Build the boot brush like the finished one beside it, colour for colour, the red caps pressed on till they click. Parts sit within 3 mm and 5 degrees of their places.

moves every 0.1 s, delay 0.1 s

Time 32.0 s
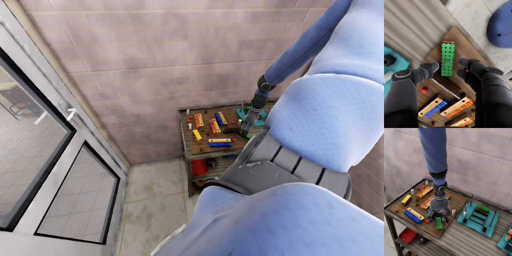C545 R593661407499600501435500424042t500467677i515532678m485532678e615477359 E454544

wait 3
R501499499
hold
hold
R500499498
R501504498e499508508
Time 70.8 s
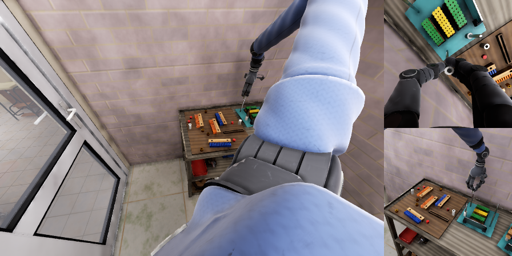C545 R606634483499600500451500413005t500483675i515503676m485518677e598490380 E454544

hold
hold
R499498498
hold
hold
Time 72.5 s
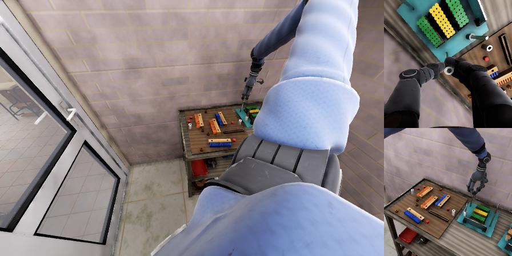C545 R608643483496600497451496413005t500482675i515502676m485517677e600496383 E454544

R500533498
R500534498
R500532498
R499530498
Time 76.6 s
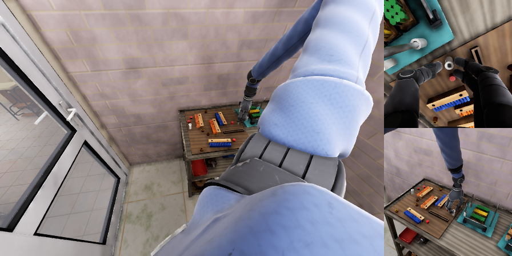C545 R595669445500600500464500407025t500475677i515523677m485523678e607493376 E454544

hold
hold
hold
hold
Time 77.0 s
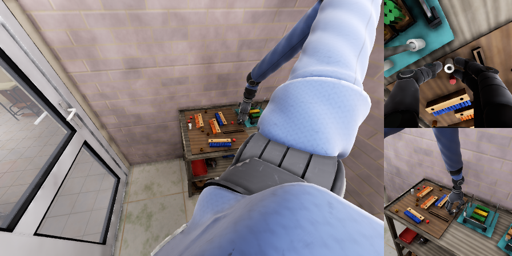C545 R595670445500600501464501407025t500475677i515523677m485523678e608494377 E454544

Rt500504500i500497501m500497501
Rt500505500i500496501m500496501
Rt500505500
Rt500505500i500494500m500494500
Rt500505500i500494500m500494500
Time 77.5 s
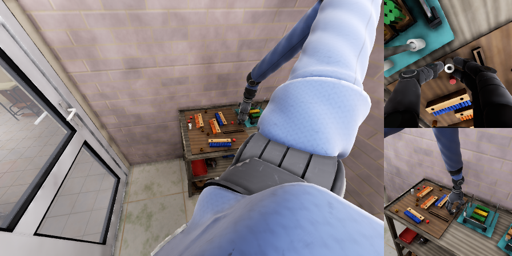C545 R595670445500600501464500407018t500480677i515520678m485520678e608494377 E454544

Rt500505500i500494500m500494500
Rt500500499i500494500m500499500
Rt500500499i500493499m500500499
Rt500505498i500496498m500495498
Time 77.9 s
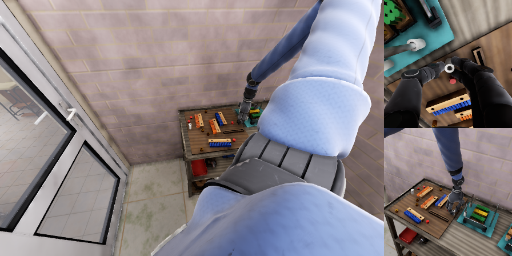C545 R595670445500600501464501407012t500481677i515515679m485517679e608494377 E454544

Rt500510497i500496498m500493498
Rt500511497i500497498m500493498
Rt500509497i500496498
R500497499m500492497
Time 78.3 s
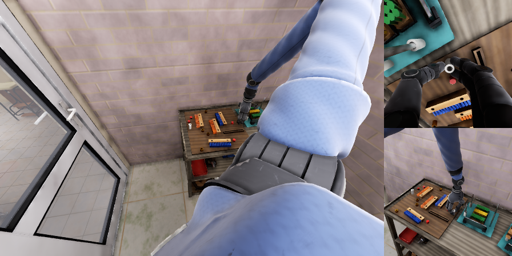C545 R595670445500600501464501407009t500484677i515514679m485516679e608494377 E454544

R500489499i500494497
R501478499
R509463501e495479490
R518451504500499501500e493472486
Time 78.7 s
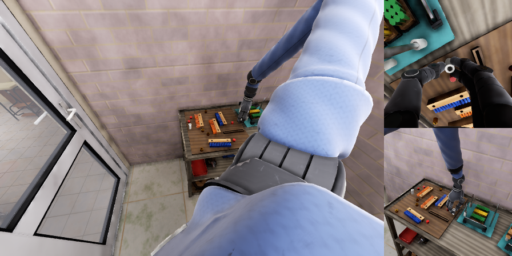C545 R595666445500600501464501407009t500484677i515514678m485516679e607491375 E454544

R525442508500498501500t500509497m500491497
R531442510500497500500i500494498
R543456513500496500500t500510496i500493497m500490496
R556471517500495500500
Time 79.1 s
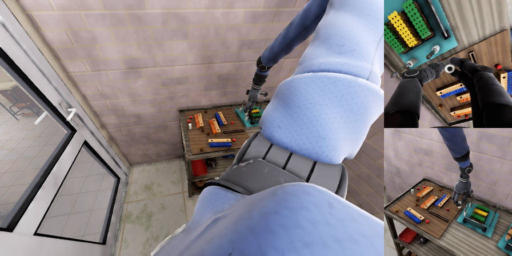C545 R605644448499600501466501406009t500484677i515514678m485516679e604476366 E454544

R563485519500494500500
R565491520500493500500i500493498
R565494519500493499500
R562494518501493499500
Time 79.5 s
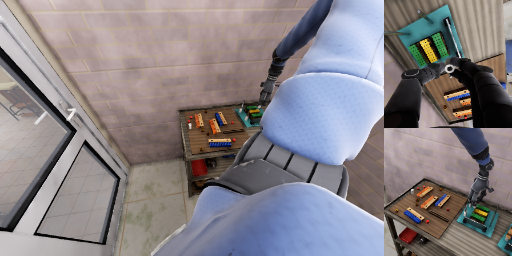C545 R634635458498600500476500403008t500484677i515514678m485516678e607480367 E454544

R554494515501495499500
R544495512501496499500
R529497508
R518497505
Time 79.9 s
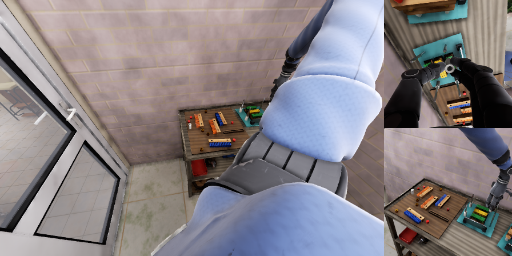C545 R654634464499600500483500401008t500484677i515514678m485516678e610487370 E454544

R507498501
hold
hold
hold
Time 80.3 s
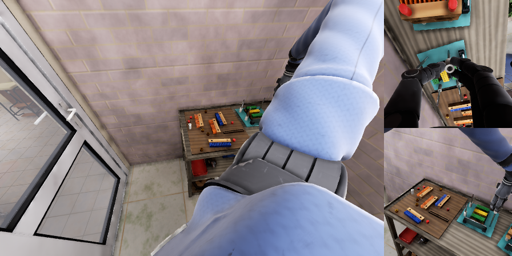C545 R658634466499600501483501401008t500484677i515514678m485516678e611489371 E454544

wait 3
R500498498
hold
hold
R501504499499499501500
R501509499498499501500
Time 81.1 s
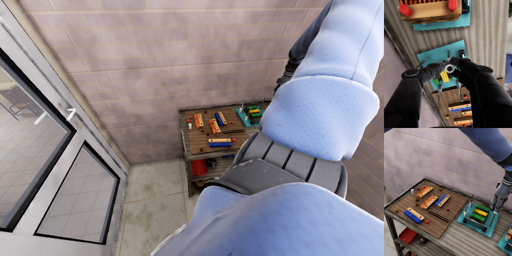C545 R659634466499600501483501401008t500484677i515514678m485516678e611490371 E454544

R501512499
R500512499
R500518498
R500525498
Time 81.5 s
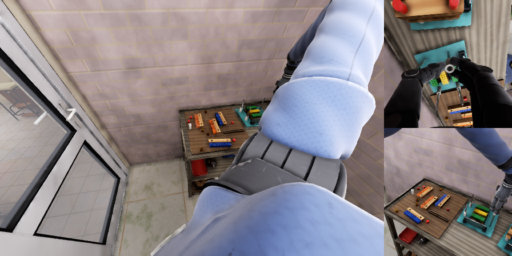C545 R659639466499600499484499401008t500484677i515514678m485516678e612493373 E454544

R500531498
R500534498
R500534498
R499533498
